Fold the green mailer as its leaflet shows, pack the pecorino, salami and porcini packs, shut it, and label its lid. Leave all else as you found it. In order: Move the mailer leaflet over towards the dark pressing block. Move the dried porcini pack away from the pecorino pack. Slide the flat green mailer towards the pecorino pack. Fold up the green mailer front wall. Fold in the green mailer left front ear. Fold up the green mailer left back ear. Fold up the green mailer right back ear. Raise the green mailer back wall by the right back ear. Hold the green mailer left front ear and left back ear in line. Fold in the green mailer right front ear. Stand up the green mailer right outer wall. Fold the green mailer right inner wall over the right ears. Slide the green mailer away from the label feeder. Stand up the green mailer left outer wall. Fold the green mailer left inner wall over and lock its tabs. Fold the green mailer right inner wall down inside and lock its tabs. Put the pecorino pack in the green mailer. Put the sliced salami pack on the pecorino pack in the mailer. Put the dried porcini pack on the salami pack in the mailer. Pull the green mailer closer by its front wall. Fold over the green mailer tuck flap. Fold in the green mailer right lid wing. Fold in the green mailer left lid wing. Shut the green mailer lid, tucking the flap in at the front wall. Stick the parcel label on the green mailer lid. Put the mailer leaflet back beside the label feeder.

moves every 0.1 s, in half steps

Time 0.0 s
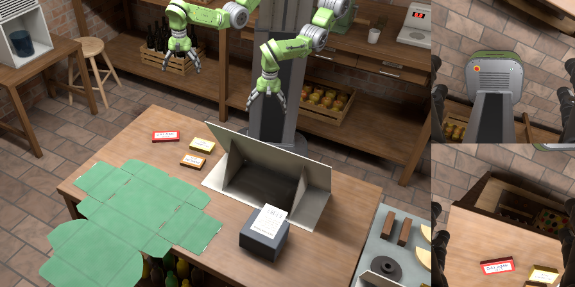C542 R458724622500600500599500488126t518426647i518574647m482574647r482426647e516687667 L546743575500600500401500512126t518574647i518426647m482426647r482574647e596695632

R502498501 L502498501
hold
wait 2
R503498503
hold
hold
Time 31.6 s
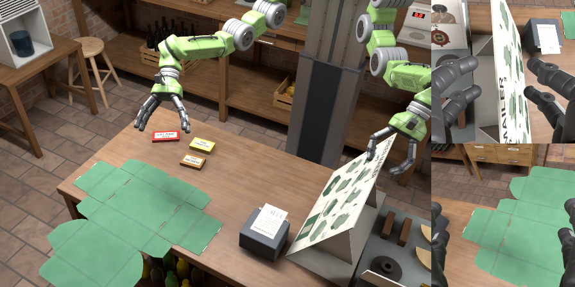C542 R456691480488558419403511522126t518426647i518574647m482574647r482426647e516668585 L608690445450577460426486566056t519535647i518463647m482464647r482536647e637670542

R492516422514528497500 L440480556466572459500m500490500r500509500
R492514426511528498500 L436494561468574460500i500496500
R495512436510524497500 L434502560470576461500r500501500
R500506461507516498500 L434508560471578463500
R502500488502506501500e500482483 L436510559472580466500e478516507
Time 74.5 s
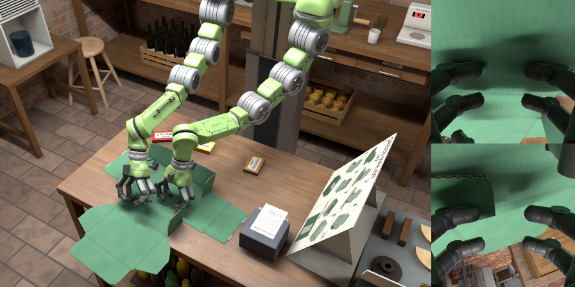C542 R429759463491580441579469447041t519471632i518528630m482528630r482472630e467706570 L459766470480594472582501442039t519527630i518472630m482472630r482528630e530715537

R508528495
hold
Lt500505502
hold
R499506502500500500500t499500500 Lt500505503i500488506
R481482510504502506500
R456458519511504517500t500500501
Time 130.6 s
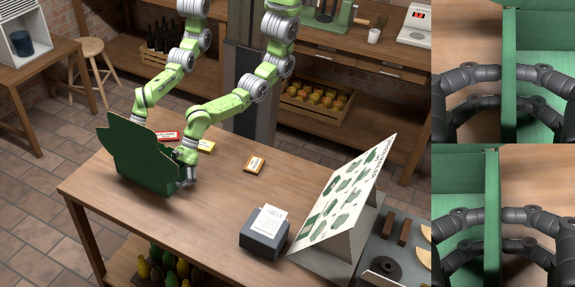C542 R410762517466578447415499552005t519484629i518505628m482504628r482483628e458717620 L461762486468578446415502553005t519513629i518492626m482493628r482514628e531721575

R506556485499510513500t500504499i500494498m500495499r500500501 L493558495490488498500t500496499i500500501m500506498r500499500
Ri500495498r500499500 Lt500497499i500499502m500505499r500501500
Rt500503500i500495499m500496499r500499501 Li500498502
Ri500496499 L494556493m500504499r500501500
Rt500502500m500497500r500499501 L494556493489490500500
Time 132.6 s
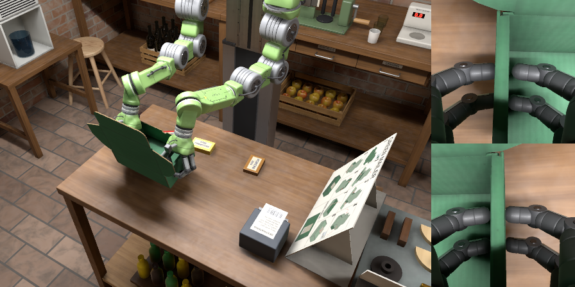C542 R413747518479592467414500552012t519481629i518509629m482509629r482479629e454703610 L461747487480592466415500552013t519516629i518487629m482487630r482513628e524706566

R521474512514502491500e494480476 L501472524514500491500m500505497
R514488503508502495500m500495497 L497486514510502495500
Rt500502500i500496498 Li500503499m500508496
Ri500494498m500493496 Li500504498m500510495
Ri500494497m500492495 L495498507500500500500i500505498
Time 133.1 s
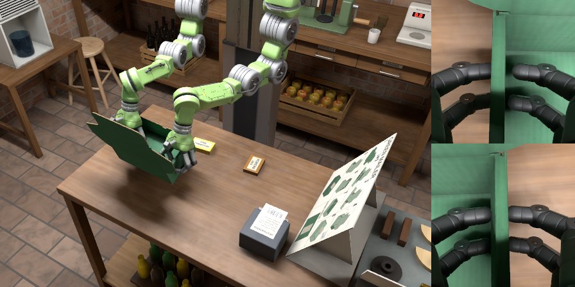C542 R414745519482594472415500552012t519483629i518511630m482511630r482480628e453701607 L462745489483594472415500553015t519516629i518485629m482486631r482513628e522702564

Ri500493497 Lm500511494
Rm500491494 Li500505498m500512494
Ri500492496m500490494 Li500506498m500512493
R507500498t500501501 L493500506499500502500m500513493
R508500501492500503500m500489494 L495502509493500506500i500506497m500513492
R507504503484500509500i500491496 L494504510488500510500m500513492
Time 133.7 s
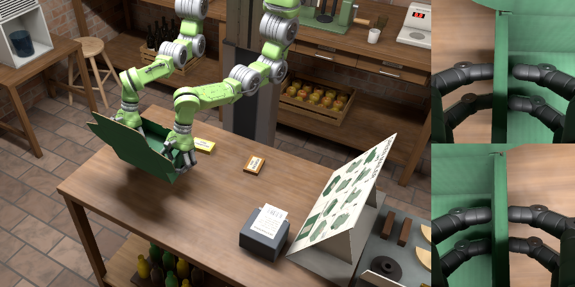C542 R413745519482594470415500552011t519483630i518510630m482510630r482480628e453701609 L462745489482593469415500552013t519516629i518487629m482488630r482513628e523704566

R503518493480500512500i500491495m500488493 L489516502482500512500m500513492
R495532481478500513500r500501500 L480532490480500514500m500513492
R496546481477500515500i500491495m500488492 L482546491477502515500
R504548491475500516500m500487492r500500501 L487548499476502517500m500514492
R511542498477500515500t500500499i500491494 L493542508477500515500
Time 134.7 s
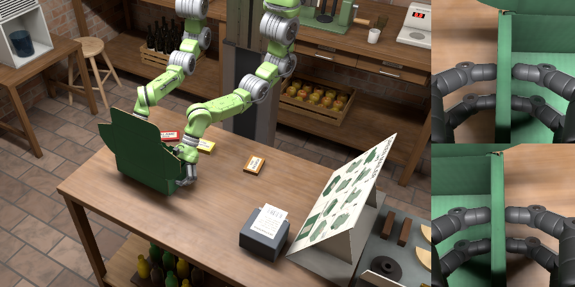C542 R411760517466576446415499553009t519483629i518508629m482508629r482480628e460720623 L460760486467576444415501552011t519516629i518489628m482489629r482513628e533722578

Rm500487491 L493510508m500514492
hold
R510508495t501501500
Ri500491494 Lm500515492
R512506496t501500500i500493495m500489491r500498500 Lt500501500i500500499m500513492r500502500
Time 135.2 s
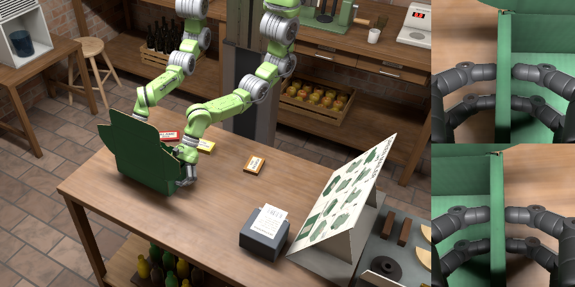C542 R411761517466577446415499553009t519483630i518508629m482508629r482480628e459720623 L460761486467576444415501552011t519516629i518489628m482489629r482513628e533722578

R513506499t500494501i500504497m500500494r500492501 L496506509t500507500i500492501m500503495r500508501
R515504499t500493501i500510497m500505495r500493501 L501506509t500507501i500489502m500500496r500508502
R513502501t500493501i500512498m500507496r500496501 L502504507499500504500i500488503m500498497r500507502
R506500502495500502500t499498500i500512500m500508499r500499501 L503500503i500493502m500496498
R503496503497502501500i500508503m500508501r500500501 L504494501499498502500i500497501m500495500r500502501
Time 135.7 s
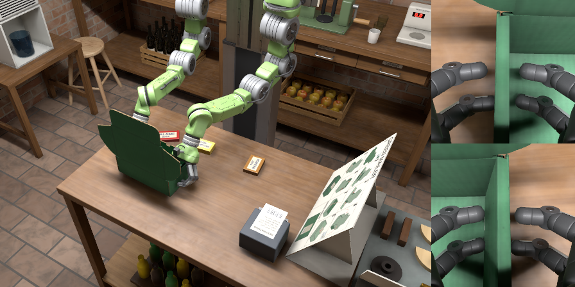C542 R412760517467577445414501552029t519476630i518520627m482516625r482473630e460720624 L461761487466576445415500553030t519523630i518477630m482486626r482522630e533722578

R501490503502502501500t499502500i500504504m500508505r500500502 L502488501503498499500m500494501
R500476500508502497500m500506505 L500474500508500495500m500493503
R498462499514502491500r500501501 L500462500514500491500m500494504r500501500
R498450499520500488500r500502500 L501450498520500486500
R499442502523500485500m500500501 L502442501523500485500
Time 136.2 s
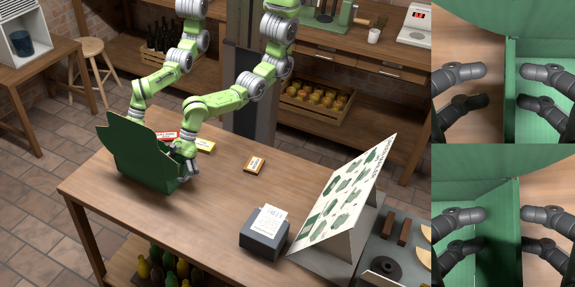C542 R412752517472585455415500552030t518477631i518523631m482523630r482472632e457714618 L461752487472585455415500552030t519523630i518477630m482478630r482523630e529715573

R509442514525500486500r500502499 L509442514525500486500
R518448526525500486500 L517450528525500486500
R520462525520500488500 L514462529520500488500
R515476517514500491500r500501500e492482477 L507476522514500491500
R510492508r500503500e493494484 L502492511508500495500e489488489
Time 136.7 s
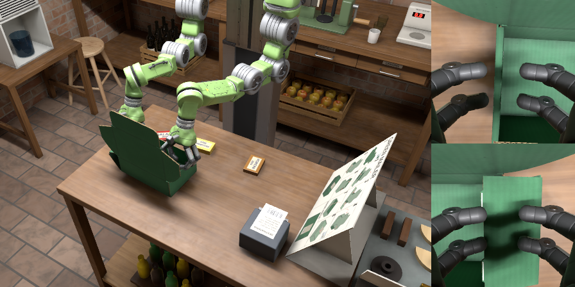C542 R416742522481594470415500553030t518477631i518523631m482523631r482474631e455703611 L463742492481594470415500552030t519523630i518477630m482477630r482523630e525704568

R504498501503500497500 Le495488492
hold
hold
R501498503
L501498503
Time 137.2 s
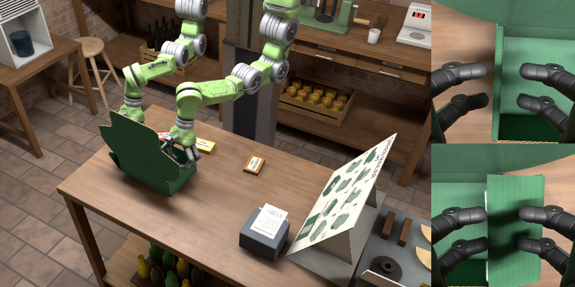C542 R416742522482594471415500553030t518477631i518523631m482523631r482477631e454702610 L463743492482594471415500552030t519523630i518477630m482477630r482523630e524703567

R501498503 L501498503
R501498503 L500498504
hold
R501498503 L501498503
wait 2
R494486515488494482500t500494500i500506500m500506500r500494500e485514518 L505498504500504500500t500494500i500505500m500505500r500495500e499498497
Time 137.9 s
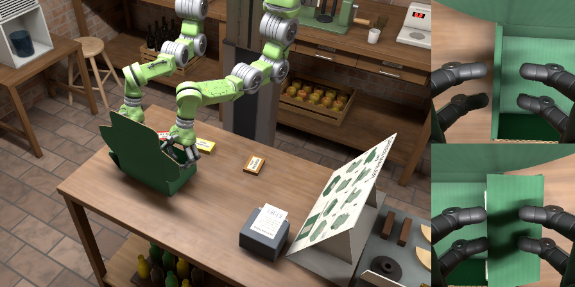C542 R416742522484594470415502552030t518477631i518523631m482523631r482477631e454702610 L463742493482594471415500553030t519523630i518477630m482477630r482523630e524703567

R487476527472488466500t500493500i500507500m500507500r500493500e469528537 L508498507500506500500e501496498
R478478534467484457500e479518526 L503500510m500505500e503502503
R474490533469482458500t500497500 L499500508t500497500i500505500m500505500r500495500
R472502528469480458500 L498504506i500505500m500505500r500495500
R474516524470480456500 L497506503m500505500r500495500
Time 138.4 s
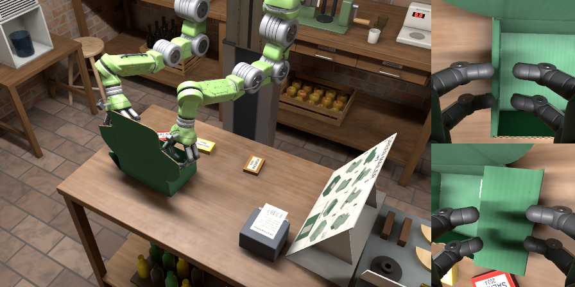C542 R411739529524581446417546532044t518470631i518530631m482530631r482470631e445706620 L463743494481594471416500555016t519516631i518484630m482485631r482515630e525703568

R478526519470480456500 L497504501t500497500i500505500m500505500r500495500
R485540516471480459500 L499502502t500497500i500505500m500505500r500495500
R495550509472480461500 L500502504t500496500i500505500m500505500r500495500
R501552503475484465500 L500504504t500496500i500505500m500505500r500495500
R504534501485492479500 L499508502t500496500i500505500m500505500r500495500
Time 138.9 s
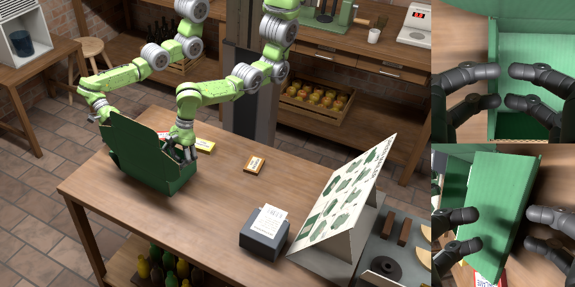C542 R409750531558551437437577505044t518470631i518530631m482530631r482470631e432711621 L462744495481594471416500555004t519511631i518491630m482492631r482509630e525703569

L499512502t500496500i500505500m500505500r500495500
L503516503t500496500i500505500
R504498501500500500500 L506522502t500496500i500503500
L504524501t500500499i500501500m500501499r500498499
L504534501t500498498i500504497m500504498r500495497
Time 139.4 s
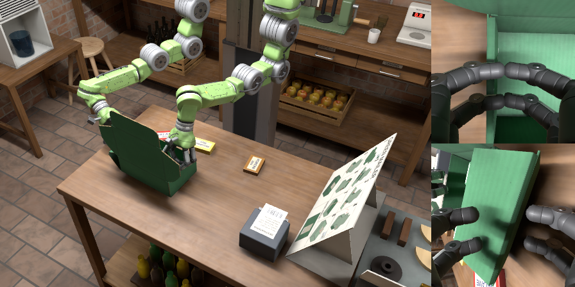C542 R409751531559550437437578503044t518470631i518530631m482530631r482470631e431711620 L462747494481594470416500555000t519508631i518494631m482495628r482507632e525705569

L503538503i500504498r500494497
L503540503i500504498m500503502
hold
hold
hold
hold
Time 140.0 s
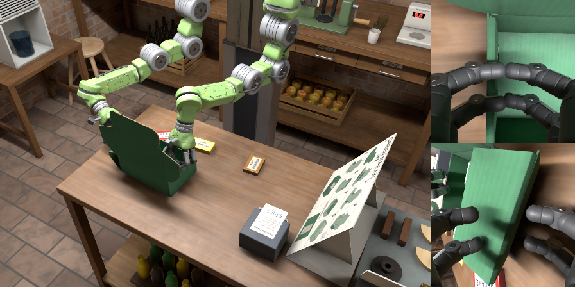C542 R409751531559550437437578503044t518470631i518530631m482530631r482470631e431711620 L462748494481594470416501555000t519508630i518495630m482496626r482508631e524705568

R501500496
hold
Li500502498
Lt500499499
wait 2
R511490489 L501528503
R521480478 L502522501
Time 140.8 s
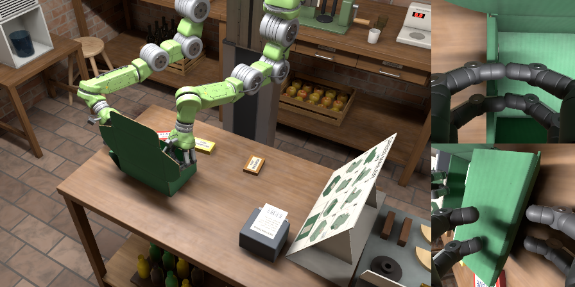C542 R410750530559550437437578504044t518470631i518530631m482530631r482470631e431711620 L462748494482594471416501555000t519508630i518495630m482496626r482508631e524705568

R526476478 L502520501
R526478482
R526480482500498500500
R528484483499498497500
R526490482500500500500
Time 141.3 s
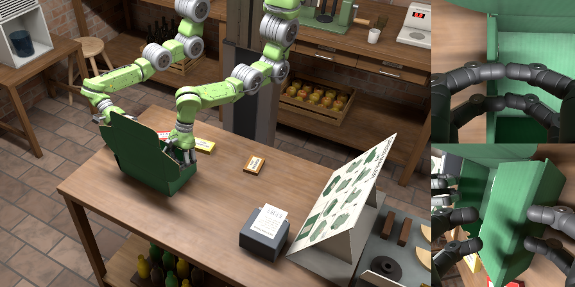C542 R417745525560550437438578503045t518470631i518531631m482530631r482470631e435710618 L462748494482594471416501555000t519508630i518495630m482496626r482508632e524705568

R523498485504504506500 Li500502499
R516512487512508518500
R511524489520514531500
R505526481526526555500
R500516472528538577500
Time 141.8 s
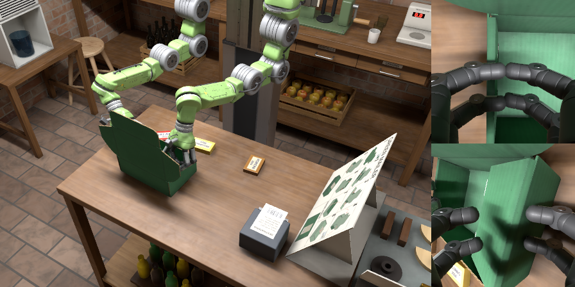C542 R420749522538570439422560520044t518470631i518530631m482530631r482470631e444711620 L462748494482594471416501555000t519508630i518495630m482496627r482508632e524705568

R498510478517528560500
R498512489504510523500
R497514497
hold
R500502500498500499500r500501500 L500520500
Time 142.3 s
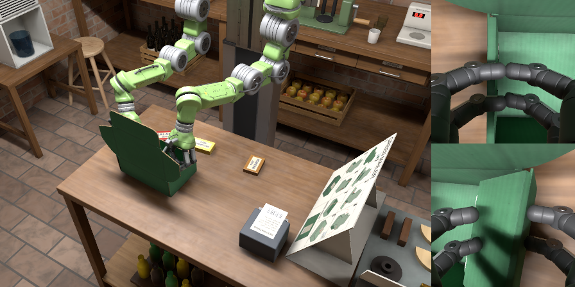C542 R418752519511580442413537534045t518470631i518531631m482530631r482470631e451713620 L462748494482594471416501555000t519508630i518495630m482496627r482508632e524705568

hold
R501502498t500504500m500498500r500502500
R498518495494498498500t500506500m500495500r500501500
R491534490488496498500
R492540493492502510500m500501500
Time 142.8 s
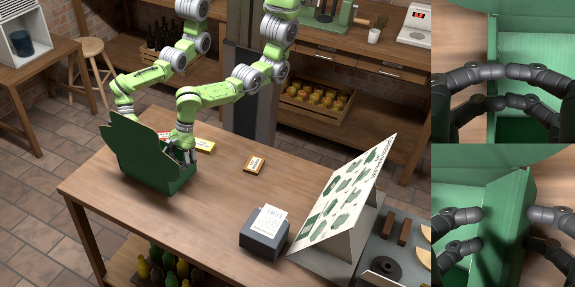C542 R418755518513577438413539531039t518475631i518530631m482527631r482470631e450715621 L462748494481594471416500555000t519508630i518495630m482496627r482508632e524705568

R498534499502512522500t500502500m500502500
R502528505509516527500
R500522506510516525500
R498516506507514520500t500501500
R499512504509512516500t500501500
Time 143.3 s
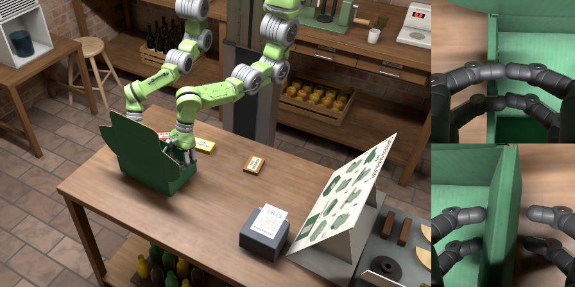C542 R416762519490581442412520543037t518477631i518530631m482529631r482470631e456719624 L462748494481594471416500555000t519508630i518495630m482496626r482508632e524705568

R497504503508510514500t500501500
R496500505505508508500t500501500
R496498505502504507500
R494496504500504506500t500502498i500491497m500491497r500509497
R497494503500504506500t500509494i500480491m500480491r500520491
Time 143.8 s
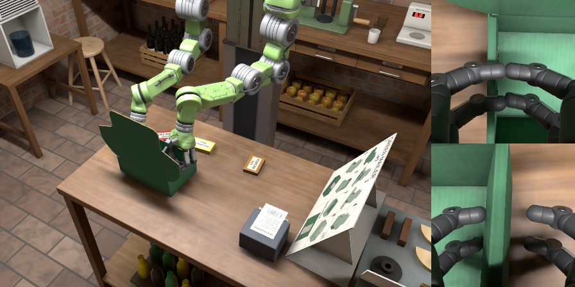C542 R415762520479582446413511549036t518477631i518529630m482528630r482471631e458720624 L462748494481594471416500555000t519508630i518495630m482496626r482508632e524705568

R497492501498502506500t500513492i500475487m500475487r500526487
R500492500498502506500t500508496i500486494m500486494r500516493
R502492501499504508500t500503501i500497502m500497502r500505500
R504492500500506511500t500502502i500500504m500499504r500503501
R503494499502508511500t500504499i500496500m500495500r500507498
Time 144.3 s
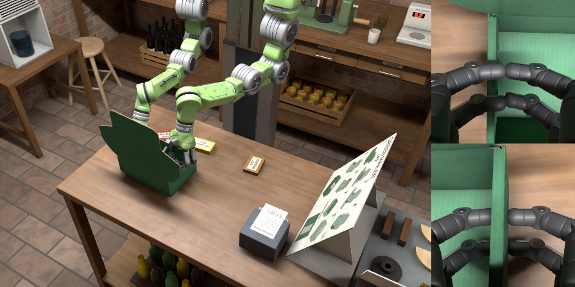C542 R415760520472579446415505552008t518487627i518511625m482511625r482487626e460720625 L462748494481594471416500555000t519508630i518495630m482496627r482508632e524705568

R503496499503508510500t500505497i500493496m500492496r500509495
R503500499505508508500t500506496i500491494m500490494r500510494
Rt500506496i500489493m500488493r500511494
Rt500507496i500487491m500486491r500513492
Rt500508495i500486490m500485490
hold
R501500498t500507496i500487491m500486491r500512493
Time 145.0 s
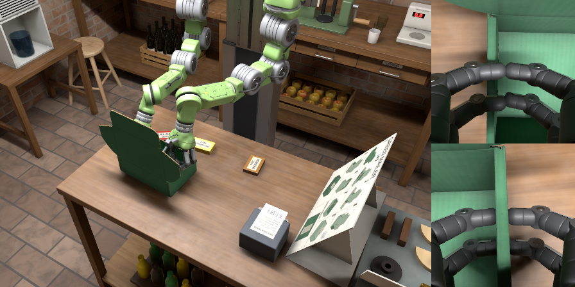C542 R415760520464579450417498556005t518489626i518511625m482511626r482489626e461720624 L462748494482594471416500555000t519508630i518495630m482496627r482508632e524705568

R497506490499500502500t500504498i500491494m500491494r500508496
R492514482497500503500t500501499i500494496m500494496r500505498
R491522484497502503500t501500500i500496497m500496497r500502499
R496530494497502503500t500499501i500497498m500497499r500500501
R500534500t500499501i500499499r500500501
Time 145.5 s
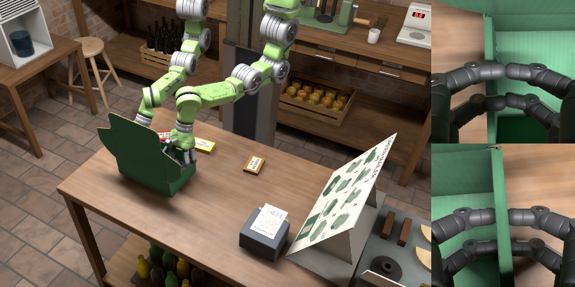C542 R413761518462577448418498557006t519488627i518510624m482511624r482489625e461721623 L462748494481594471416500555000t519508630i518495630m482496627r482508632e524705568

R500540500497500501500i500502502m500500502
R499542502497500503500
Rt500506499i500496501m500494500r500506499
hold
Lm500502502
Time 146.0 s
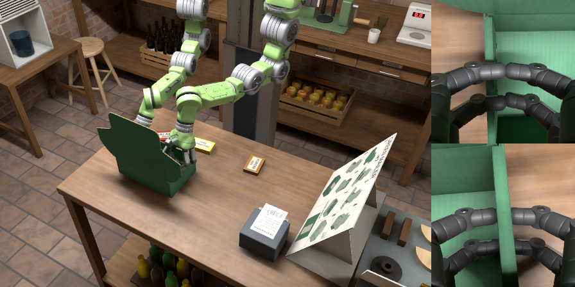C542 R414762518462577449418497557006t518489628i518511627m482512627r482490627e461721622 L462748494481594471416500555000t519508630i518495630m482497627r482509632e524705568

R497536501t500504500i500496500m500494499r500503500
R496542500t500503500i500497500m500496500r500502500
R496548500497502503500t500502500i500498500m500497500r500500501
R494550500496504505500t500501500i500499501
R494552500498504506500i500500501m500498500r500499501
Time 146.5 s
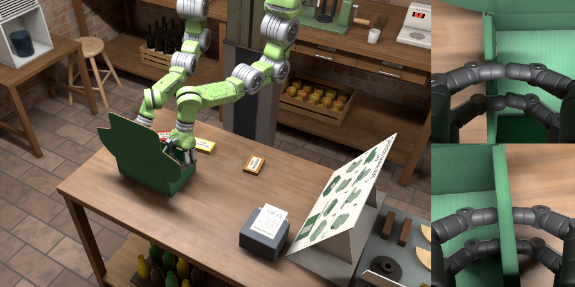C542 R414762518461577450419496558006t518489628i518512628m482512628r482490628e461721622 L462748494481594471416500555000t519508630i518495630m482497627r482509632e524705568

hold
R496548500496502505500m500498500
Rt500500501i500499500r500499501
hold
R494534504m500497500r500498502
hold
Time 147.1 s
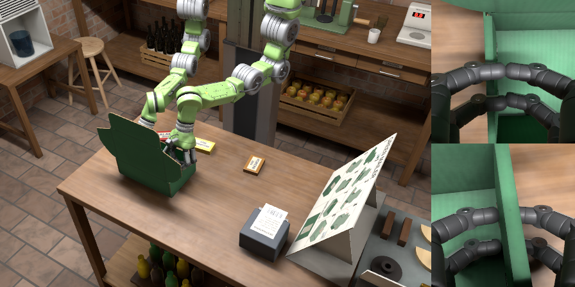C542 R414764517458577452421494560008t518490629i518513629m482515629r482490627e461721620 L463748494481594471416500555000t519508630i518495630m482497627r482509633e524705568

hold
L499508497501496498500
Ri500499500 L495494496503494499500
L474486505504496506500
L447484520506502513500
L434504532509506516500
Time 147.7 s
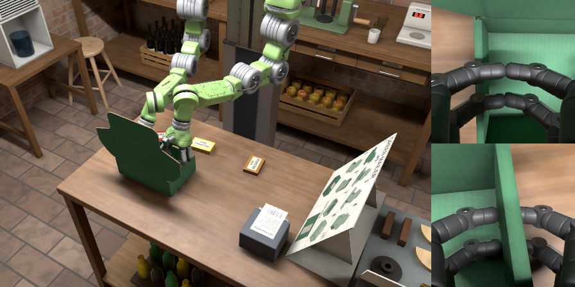C542 R413764517458577452420494560008t518490629i518514629m482514630r482490626e461722621 L457745496478594473415495553000t519508630i518495630m482496630r482508632e522703567

L435532535511506517500
L449558527509506514500r500494496
L462572520508506514500r500495496
R493528497495492502500 L476576512506506511500m500502499
R492520488494486500500 L486570508503504508500
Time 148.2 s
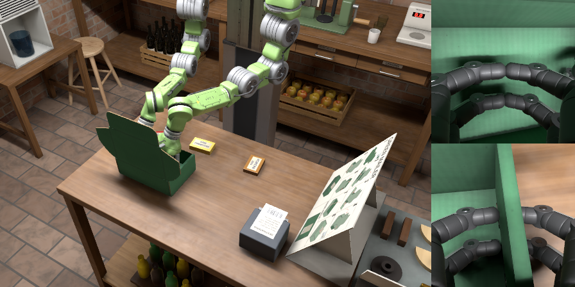C542 R413764517459577451419495559008t518490629i518514629m482514630r482489626e461722621 L445760503466592482420481557000t519508630i518495630m482496630r482508632e520708568

R492514488494488498500 L493554502r500495497
R494508493494492500500 L497540501
R497506501494494500500 L501524503m500501499r500496497
R499506502
L503524503
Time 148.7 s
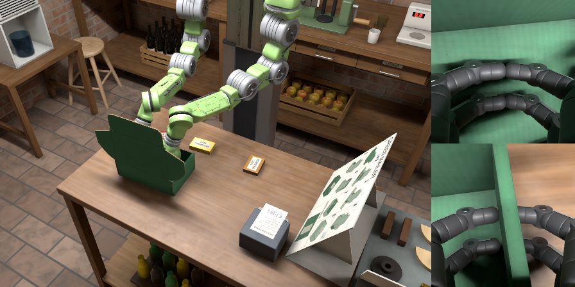C542 R412764515462576448416496555008t518490630i518514630m482515630r482489628e460721621 L444765503464592482420480557000t519508630i518495630m482496629r482508631e521711568

L503524503502500501500
Lm500500501r500496498
R499502504i500499500m500499500
R500498504495494496500i500501500m500501500 Lm500499501
R500492504496494494500t500499500m500501500r500499500
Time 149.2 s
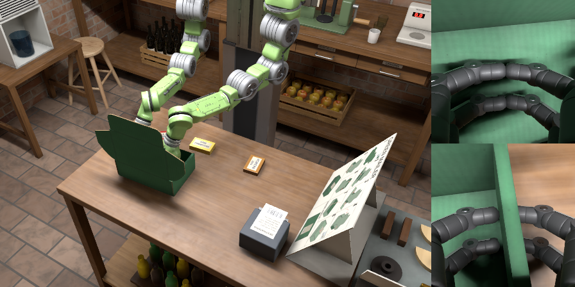C542 R413764515464577447416497554009t518490630i518515630m482517631r482488629e460721621 L444766503464592482420480557000t519508630i518495630m482497628r482509630e521711568

R500488504496494494500t500497500i500502500m500501500r500498500
R499486504498494495500t500496500i500502499m500502499r500497500
R499488502502496494500t500494500i500505500m500504499r500495500 Lr500496499
R498486499504498495500t500493501m500505500r500494501 Lr500497499
R500482500506500496500t500494501i500504501m500502500r500494501 Lm500499501
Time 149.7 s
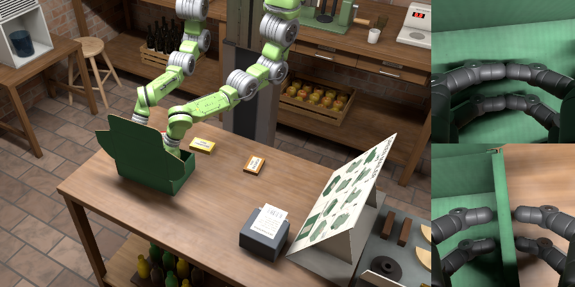C542 R413760516468579447415500552021t518482630i518519630m482521630r482483629e459719621 L444766503464592482420480557000t519508630i518495630m482496628r482508630e520711568

R500486500505500498500
Rt500498500r500497501
hold
Lm500498501
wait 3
R500502500 Lr500498499
Lm500498502
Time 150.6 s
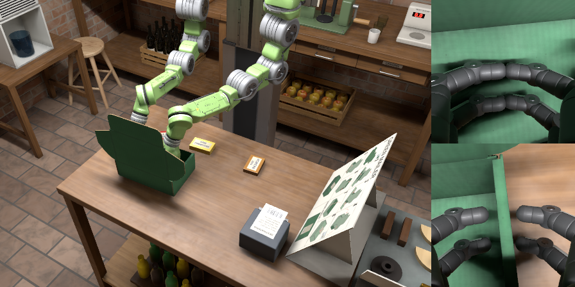C542 R413758516468580448414500552025t518479630i518521630m482521630r482479630e459718620 L444766503464592482420480557000t519508630i518495630m482496626r482508630e520711568

hold
hold
R496486494506490496500
R491470490511484494500
R493454491514488491500
R499448497520496488500
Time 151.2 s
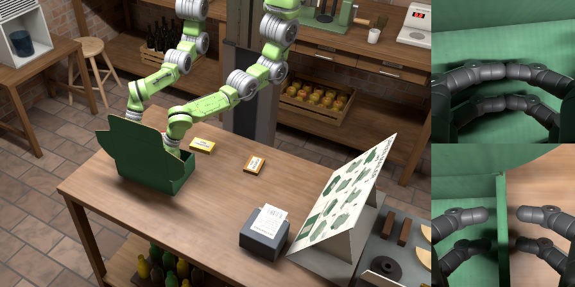C542 R412755514475583451411500546025t518479630i518521630m482521630r482479630e455713615 L444766503464592482420480557000t519508630i518495630m482496626r482509630e520711568

R508446512524500488500
R516452525524500488500
R519468522521500491500
R515482512516500493500
R509494505508500495500
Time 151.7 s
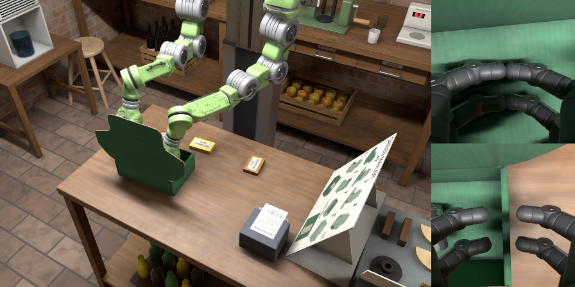C542 R415743519484593468411500545025t518479630i518521630m482521630r482479630e453701609 L444766503464592482420480557000t519508630i518495630m482496626r482509630e520711568

hold
hold
hold
R503502499t500504500i500497500m500498500r500502500
R505504498500498500500t500506500i500495500m500495500r500504500
R506504496
